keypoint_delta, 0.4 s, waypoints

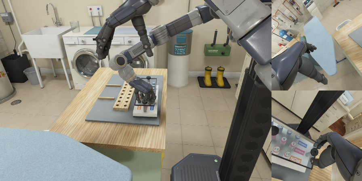R 20 516 774, 1 100 0, 98 -1 -21, 37, tips 15 20 124, 24 72 125, 6 73 125, -10 40 66, -22 39 60. L -31 156 462, 0 100 0, 99 0 -15, 96, tips 15 12 123, 21 -106 124, 4 -106 125, -13 -107 122, -28 -104 102. Base. Camera 627, -2 50 86, 100 5 0

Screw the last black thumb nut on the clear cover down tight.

R500501502496500502505500501t500500500r500500500l500500500 L500500502500499500500499500 B500500500
